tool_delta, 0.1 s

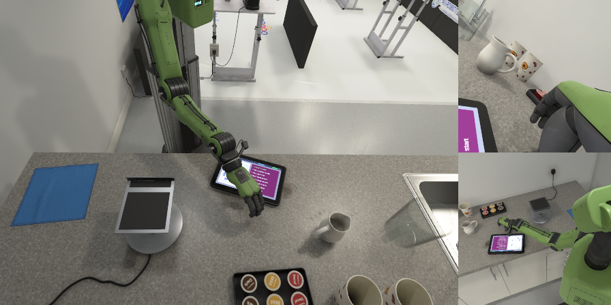R 114 719 341, 20 92 -35, 51 -40 -76, 44, tips 15 17 124, 21 76 125, 4 76 125, -12 77 122. Camera 1674, 4 79 61, 100 -5 0

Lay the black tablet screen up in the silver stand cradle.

R501492514500500499501t500500500m500501500r500500500
